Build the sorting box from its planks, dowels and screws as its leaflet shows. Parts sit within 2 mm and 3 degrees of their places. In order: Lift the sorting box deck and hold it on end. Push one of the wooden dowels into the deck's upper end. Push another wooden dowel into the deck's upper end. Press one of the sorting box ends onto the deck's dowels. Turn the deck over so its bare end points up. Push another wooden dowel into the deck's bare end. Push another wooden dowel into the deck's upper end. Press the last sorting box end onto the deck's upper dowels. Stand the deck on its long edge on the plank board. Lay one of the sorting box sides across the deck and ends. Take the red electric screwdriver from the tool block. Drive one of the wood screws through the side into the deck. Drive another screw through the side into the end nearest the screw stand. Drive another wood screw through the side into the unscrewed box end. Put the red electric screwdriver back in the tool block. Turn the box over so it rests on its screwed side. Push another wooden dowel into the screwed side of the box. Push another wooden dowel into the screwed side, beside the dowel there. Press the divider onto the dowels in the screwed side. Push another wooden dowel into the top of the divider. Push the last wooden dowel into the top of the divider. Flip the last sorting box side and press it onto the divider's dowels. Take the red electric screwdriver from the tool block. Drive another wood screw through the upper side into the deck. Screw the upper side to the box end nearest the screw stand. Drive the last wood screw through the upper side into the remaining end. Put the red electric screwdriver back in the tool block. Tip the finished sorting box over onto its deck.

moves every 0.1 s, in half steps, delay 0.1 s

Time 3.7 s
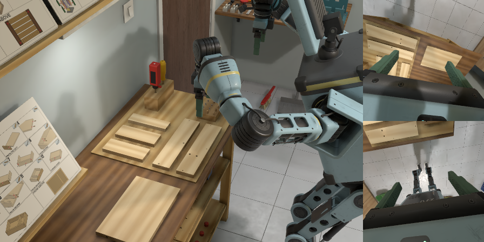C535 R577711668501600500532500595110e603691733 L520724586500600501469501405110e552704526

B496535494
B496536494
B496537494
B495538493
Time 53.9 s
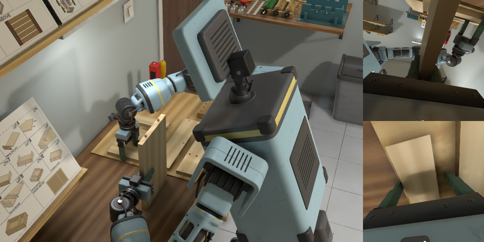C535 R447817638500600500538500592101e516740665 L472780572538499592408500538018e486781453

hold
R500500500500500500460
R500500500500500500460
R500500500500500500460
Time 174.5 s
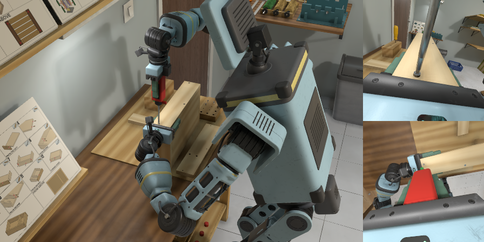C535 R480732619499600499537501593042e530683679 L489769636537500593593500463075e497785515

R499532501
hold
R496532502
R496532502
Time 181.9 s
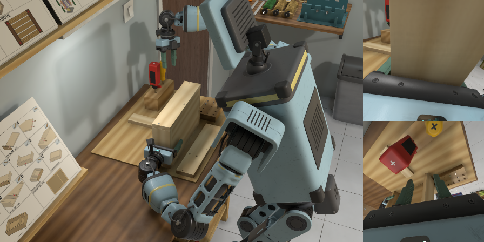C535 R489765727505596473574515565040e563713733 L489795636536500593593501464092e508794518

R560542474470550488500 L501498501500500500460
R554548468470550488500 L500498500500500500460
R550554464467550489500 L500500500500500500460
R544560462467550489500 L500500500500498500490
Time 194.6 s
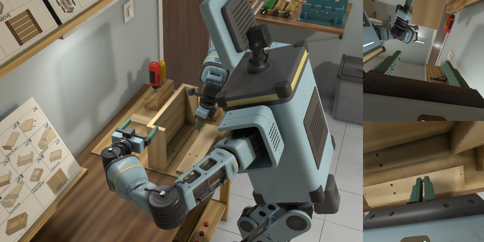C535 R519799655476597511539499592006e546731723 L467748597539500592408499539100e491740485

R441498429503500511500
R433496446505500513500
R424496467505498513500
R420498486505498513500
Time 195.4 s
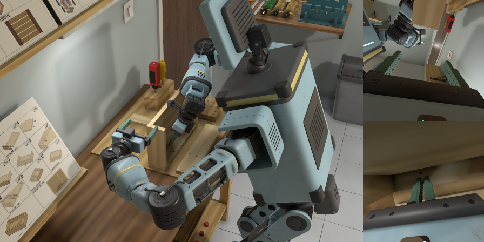C535 R491800638462591516539500592006e527732703 L467748597539500592408499539100e491740485

R493514502
hold
hold
hold
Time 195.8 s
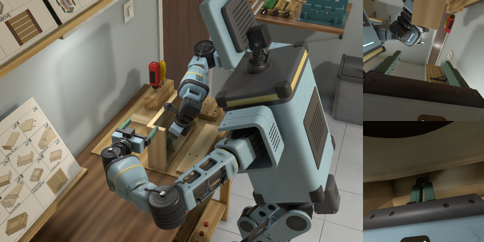C535 R489804638461591516539500592006e527734702 L467748597539500592408499539100e491740485

R497504500
R494510497
R491516495
R491520495
R494520497
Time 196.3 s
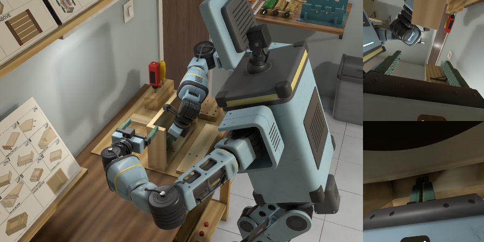C535 R488805638461591517539500592006e527735701 L467748597539500592408499539100e491740485

R497518500
R499514499
R500510500
hold
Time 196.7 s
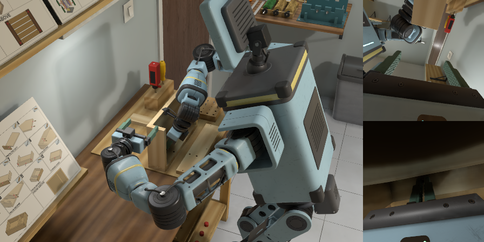C535 R487809637461591517539500592006e527737700 L467748597539500592408499539100e491740485

R499506499500500500500
hold
R497500500
hold
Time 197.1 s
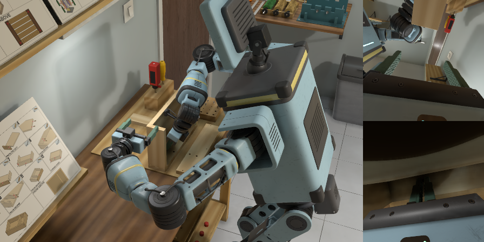C535 R487810637461591517539499592006e527738700 L467748597539500592408499539100e491740485

R499500499
R499502499
R500506500
R500512500
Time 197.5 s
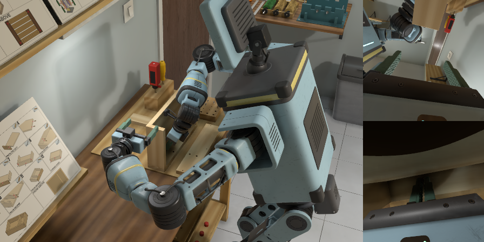C535 R487810637461591517539500592006e527738700 L467748597539500592408499539100e491740485

R500514500
hold
hold
R497500500
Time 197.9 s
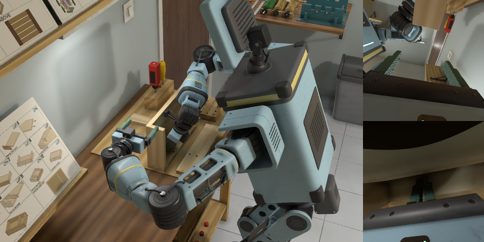C535 R487812637461591516539500592006e527739700 L467749597539500592408499539100e491740485

R499498499500500500516
hold
hold
hold
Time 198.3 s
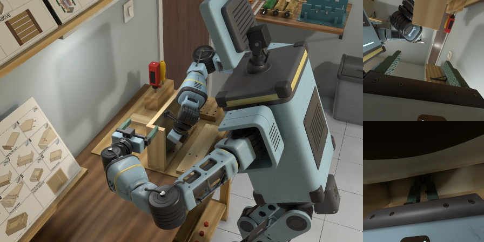C535 R487812637461591516539500592022e527739700 L467748597539500592408499539100e491740485

R501496501
R506486500
R510472498
R521460495
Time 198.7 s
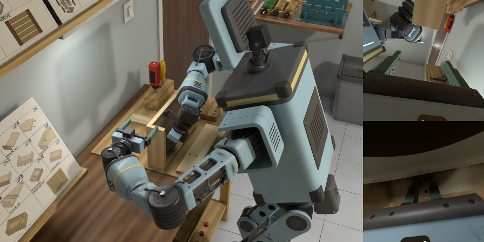C535 R487810637461591516539500592022e527738700 L467748597539500592408499539100e491740485

R538458494500500497500
R564466496498500493500
R582478503495500490500
R587484515495500490500
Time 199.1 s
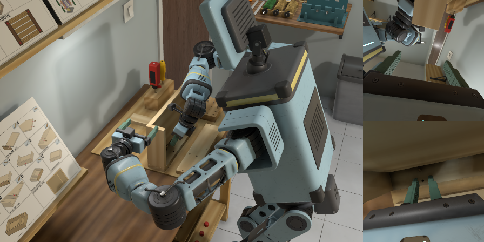C535 R496802636463592516539500592022e527734702 L467748597539500592408499539100e491740485

R582490532494500489500
R571492553495500487500
R558496570495500487500
R550498584497500489500e582480585
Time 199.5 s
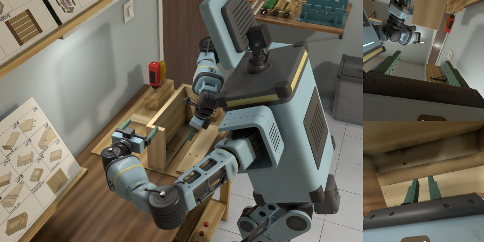C535 R513799643470595512538500592022e535733713 L467748597539500592408499539100e491740485

R547498593495500487500e601478585
R545498593495500487500e613480581
R545498596495500487500e624482572
R542498596497500489500
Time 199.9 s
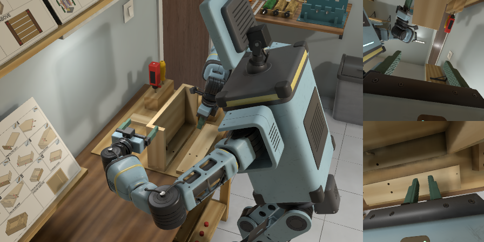C535 R523798662479597509538500592022e556729731 L467748597539500592408499539100e491740485

R542498596497500489500
R543498595497500492500
R543498595
R542500596501500501500
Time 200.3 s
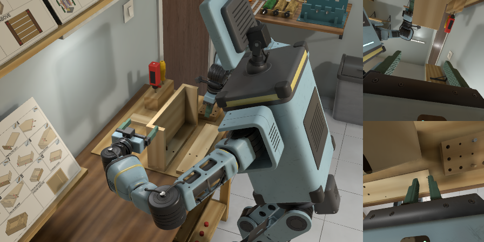C535 R532798683486599505538500592022e585727741 L467748597539500592408499539100e491740485

R539500596505500510500
R538502598508500518500
R540500598509500522500
R542498596512500525500
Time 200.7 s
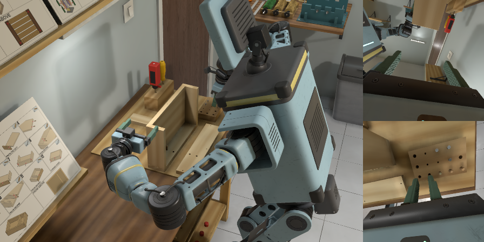C535 R541798704479597508538501592022e616729740 L466748597539500592408499539100e491740485

R537498586514500524500e622510444 Le501500499
R528500570511500518500
R519500547506500514500
R509500525
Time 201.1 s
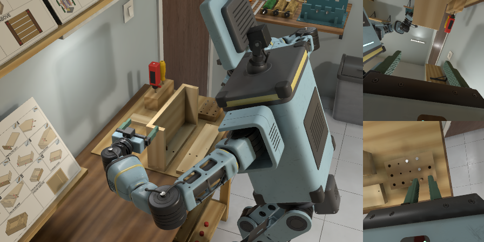C535 R548798723463592515538500593022e642730729 L467748597539500592408499539100e491740485

hold
hold
hold
hold
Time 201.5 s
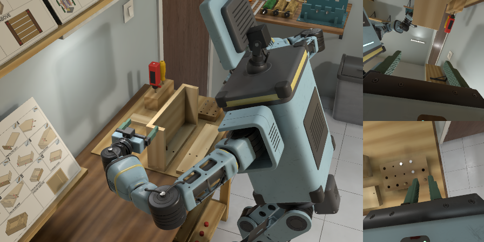C535 R549798726460590516538500593022e646730727 L467749597539500592408499539100e491740485

R501512499
R500526497
R501538499
R501544499
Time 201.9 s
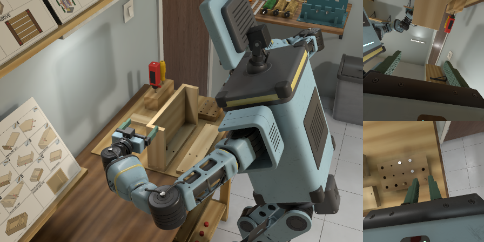C535 R549800725460590516538500593022e645730728 L467748597539500592408499539100e491740485

R501536499500502500500
R500524500
hold
R500504500
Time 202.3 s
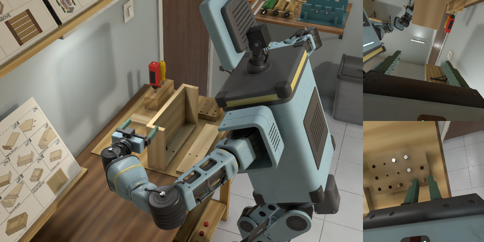C535 R550808725460590516539500592022e642730730 L467748597539500592408499539100e491740485

hold
R500500500499500499478
hold
hold
hold
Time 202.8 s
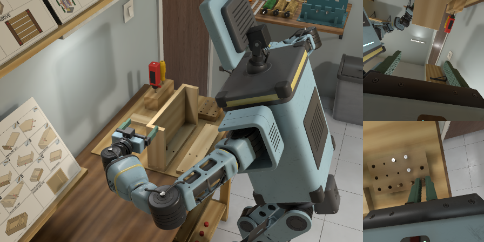C535 R550808725461591516539500592007e642730730 L467748597539500592408499539100e491740485

hold
hold
R500492500
R500478500e512506492
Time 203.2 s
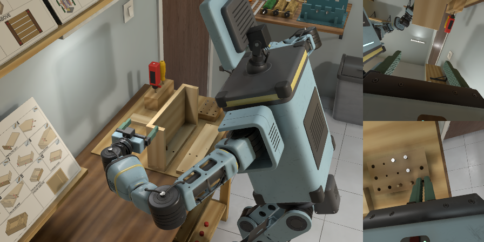C535 R550808725461591516539500592006e642730730 L467748597539500592408499539100e491740485

R500462497
R498452490500500497500
R493458478497500489500
R484478458491500478500
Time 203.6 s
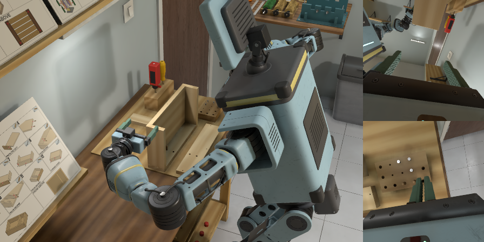C535 R550802725461591516539500592006e644730728 L467748597539500592408499539100e491740485

R477496443488500472500
R475504433486500468500
R476508429486500468500
R473506426488500472500
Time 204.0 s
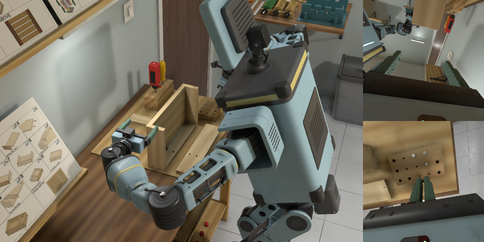C535 R546798715477597510539500592006e627729737 L467748597539500592408499539100e491740485

R467504421491500481500e378486523
R463502416495500490500
R461502412
R460502405502500504500
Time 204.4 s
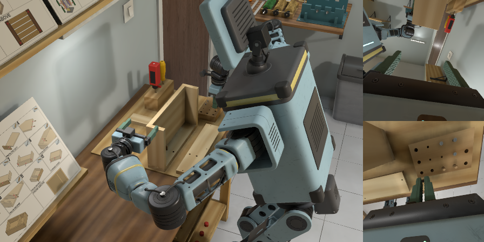C535 R539799696495600502539500592006e600727742 L467748597539500592408499539100e491740485

R455500401503500511500
R452500401505500513500
R452500401505500513500e367508455
R454498403503500514500e372506441
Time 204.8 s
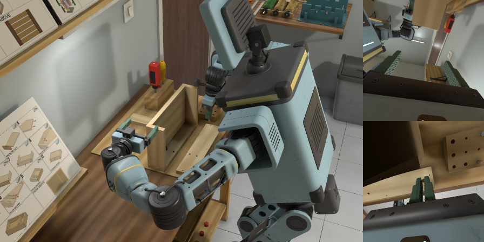C535 R530800675490599505539499592006e573728738 L467748597539500592408499539100e491740485

R455498401503500514500e380508435
R455500401505500513500e384514422
R451498406505500513500e396512415
R447498410506498514500
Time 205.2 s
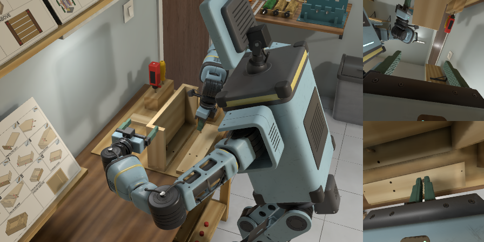C535 R520800654480598509539500592006e546730724 L467748597539500592408499539100e491740485

R439496424506498517500
R433496440506500520500
R433500463506500520500
R438510481506500517500
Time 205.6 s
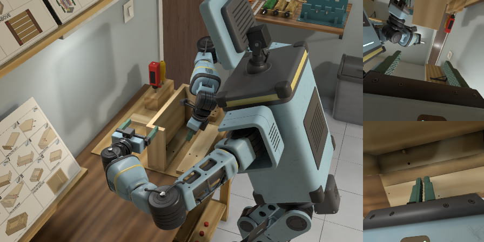C535 R507799637469594513539500592006e529732706 L467748597539500592408499539100e491740485

R453518495505500513500
R472522501
R489518503
hold
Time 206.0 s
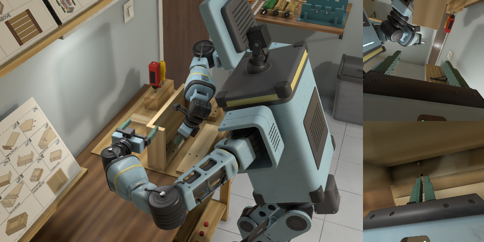C535 R497802634461591516539500592006e526733700 L467748597539500592408499539100e491740485

hold
R500500500
hold
R497502500
R493506499
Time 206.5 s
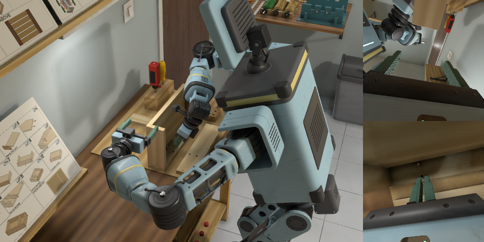C535 R497804635461591516539500592006e526734701 L467748597539500592408499539100e491740485

R486514498
R483518498
R489520498
R494520497
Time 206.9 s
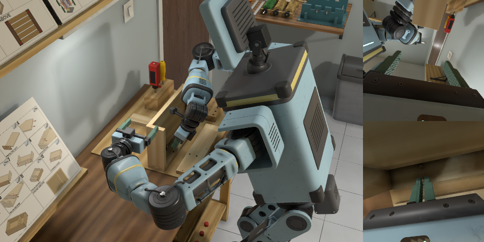C535 R494807634461591516539500592006e526735700 L467748597539500592408499539100e491740485

R499516499
R499512501
R500510500
hold
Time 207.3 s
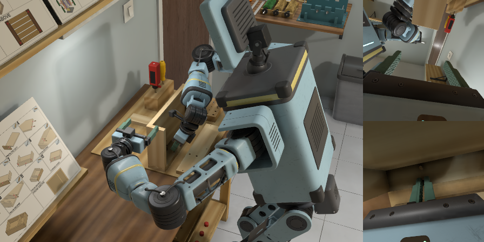C535 R494809634461590516539500592006e526737699 L467748597539500592408499539100e491740485

hold
hold
hold
hold
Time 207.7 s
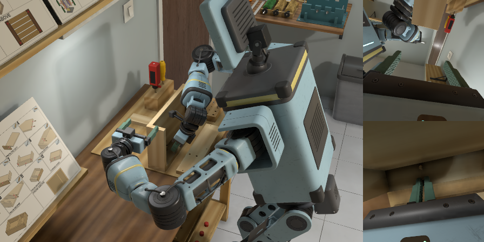C535 R494810634461591516539500592006e526738699 L467748597539500592408499539100e491740485

hold
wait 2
R501502499
R499506499
R500510500
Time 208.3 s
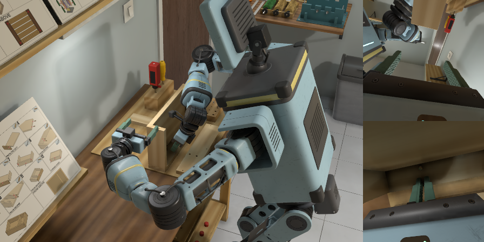C535 R494810634461590516539500592006e526738699 L467748597539500592408499539100e491740485

R500516500
hold
hold
R499506499
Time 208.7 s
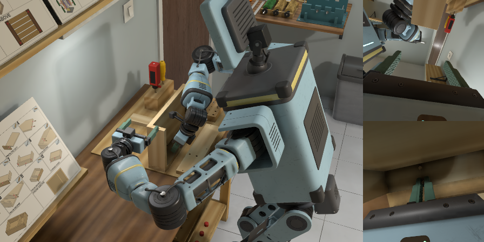C535 R494811634460590516539500592006e526738699 L467748597539500592408499539100e491740485

R499502499500500500516
hold
R500500500
hold
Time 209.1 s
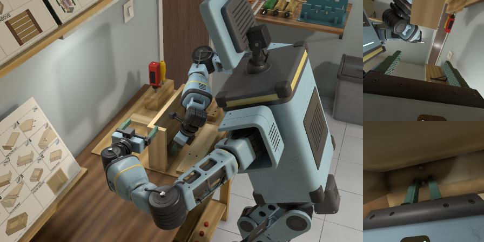C535 R494812634461590516539500592022e526739698 L466749597539500592408499539100e491740485

R500498500
R503488500
R508472497
R517454497
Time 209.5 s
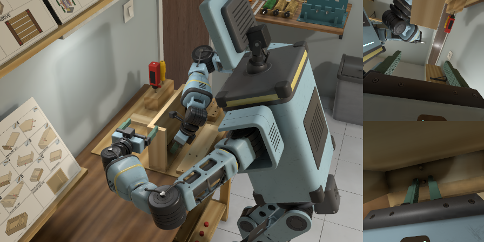C535 R494810634461590516539500592022e526738699 L467748597539500592408499539100e491740485

R528442499
R546432507500500497500
R560424512498500496500
R562420519495500490500
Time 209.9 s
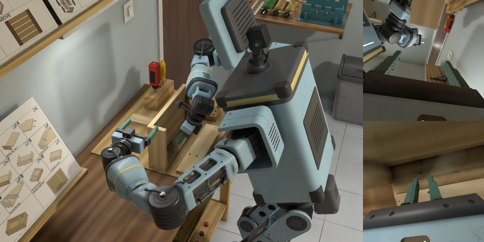C535 R502796635461591516539500592022e526732701 L467748597539500592408499539100e491740485

R558418526492500482500
R551414533489500471500
R544410538486500462500
R538406538483500460500e557454556
